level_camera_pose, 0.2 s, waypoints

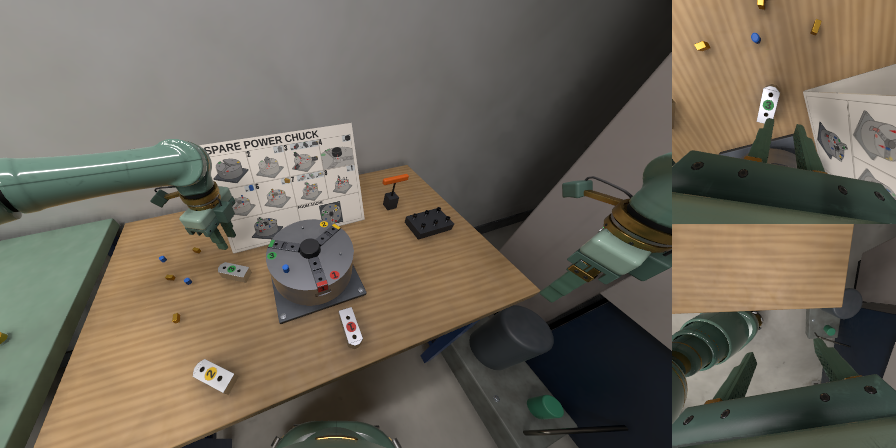R 387 340 192, 0 100 0, 86 0 51, 80. L -269 422 353, 1 100 -1, 18 0 98, 29. Base. Camera 536, 0 72 69, 100 0 0
R597585298500600500586500551080 L433605338501600499518500598029 B500500500

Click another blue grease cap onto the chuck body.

L421609339501600500518500598029
